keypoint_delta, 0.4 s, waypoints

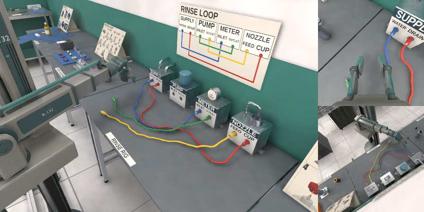R -183 610 1188, 14 75 65, 98 -1 -21, 39. Base. Camera 726, 0 56 83, 100 0 0

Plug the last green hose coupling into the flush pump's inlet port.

R478513447421502465418503523 B500500500
